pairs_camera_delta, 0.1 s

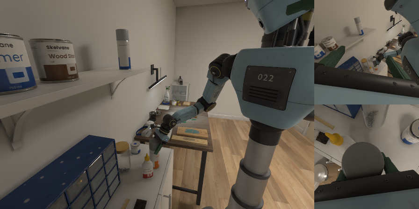R -21 284 898, -48 87 8, -40 -30 86, 65. L 250 -225 272, -56 -6 83, 79 25 55, 110. Camera 708, -1 -94 -34

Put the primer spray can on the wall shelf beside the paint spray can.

R: position x=+0 y=-6 z=-2 grip=-10 | L: position x=+0 y=+0 z=+0
